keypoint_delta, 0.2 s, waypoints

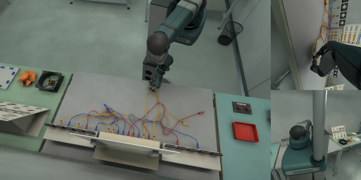R 92 929 481, -65 76 -3, 9 4 -100, 1, tips 17 34 107, 19 56 108, 7 44 64. Base. Camera 943, -1 90 44, 100 1 0

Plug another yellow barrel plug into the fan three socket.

R519478489499498483501498493t500508495i501493496m500501499
